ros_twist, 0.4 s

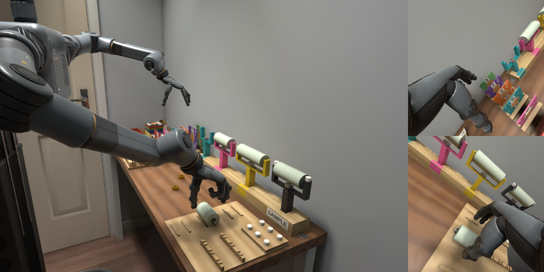R 540 -322 67, 0 0 -100, 99 17 0, 74, tips 17 2 124, 28 92 125, 6 92 125, -13 40 67. L 560 290 253, 0 0 -100, -99 12 0, 96, tips 17 13 122, 29 -106 123, 6 -107 125, -18 -107 121. Base. Camera 325 -980 476, 28 92 -29, 96 -28 2

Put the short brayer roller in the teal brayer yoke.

right_twist: {linear: {x: 0.001, y: -0.001, z: -0.056}, angular: {x: 0.02, y: 0.01, z: 0.02}}
right_gripper: {position: 0.064}
right_thumb: {thumb_x: 0.000, thumb_y: 0.012, thumb_z: 0.000}
right_index: {index_x: 0.000, index_y: -0.014, index_z: 0.000}
right_middle: {middle_x: 0.000, middle_y: -0.017, middle_z: 0.000}
right_ring: {ring_x: 0.000, ring_y: 0.000, ring_z: 0.000}
left_twist: {linear: {x: 0.000, y: 0.000, z: 0.000}, angular: {x: 0.00, y: 0.00, z: 0.00}}
left_gripper: {position: 0.096}
left_thumb: {thumb_x: 0.000, thumb_y: 0.000, thumb_z: 0.000}
left_index: {index_x: 0.000, index_y: 0.000, index_z: 0.000}
left_middle: {middle_x: 0.000, middle_y: 0.000, middle_z: 0.000}
left_ring: {ring_x: 0.000, ring_y: 0.000, ring_z: 0.000}
cmd_vel: {linear: {x: 0.000, y: 0.000}, angular: {z: 0.000}}
